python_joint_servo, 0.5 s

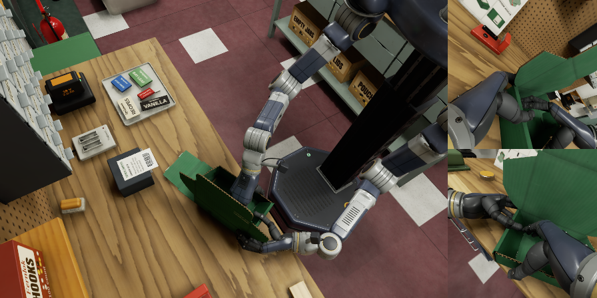R joints 2 43 -39 66 37 -60 16, 582 65 916, -14 35 -93, 92 38 0, 96, tips 15 -9 123, 21 104 125, 4 107 125, -13 107 121, -27 103 103. L joints -7 23 27 65 70 -56 6, 627 111 950, 24 -97 -10, -95 -25 16, 60, tips 19 -12 125, 25 -85 126, 7 -88 125, -10 -40 65, -21 -39 59. Torso joints 641. Base. Camera 859 267 1899, -27 -39 -88, -87 50 5
right.servo_j([0.039, 0.743, -0.675, 1.157, 0.652, -1.051, 0.287])
right.gripper.move(0.096)
right.move_thumb(0.015, -0.009, 0.123)
right.move_index(0.021, 0.104, 0.125)
right.move_middle(0.004, 0.107, 0.125)
right.move_ring(-0.013, 0.107, 0.121)
right.move_little(-0.027, 0.103, 0.103)
left.servo_j([-0.117, 0.403, 0.466, 1.135, 1.226, -0.984, 0.104])
left.gripper.move(0.060)
left.move_thumb(0.019, -0.012, 0.125)
left.move_index(0.025, -0.085, 0.126)
left.move_middle(0.007, -0.088, 0.125)
left.move_ring(-0.010, -0.040, 0.065)
left.move_little(-0.021, -0.039, 0.059)
torso.move(0.641)
base.move(0.000, 0.000, 0.000)

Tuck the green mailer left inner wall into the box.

right.servo_j([0.034, 0.737, -0.678, 1.156, 0.653, -1.046, 0.282])
right.gripper.move(0.095)
right.move_thumb(0.015, -0.008, 0.123)
right.move_index(0.022, 0.111, 0.122)
right.move_little(-0.028, 0.104, 0.102)
left.servo_j([-0.120, 0.401, 0.466, 1.128, 1.232, -0.985, 0.093])
left.gripper.move(0.059)
left.move_thumb(0.015, -0.010, 0.125)
left.move_index(0.024, -0.082, 0.126)
left.move_middle(0.006, -0.085, 0.125)
left.move_little(-0.021, -0.039, 0.058)
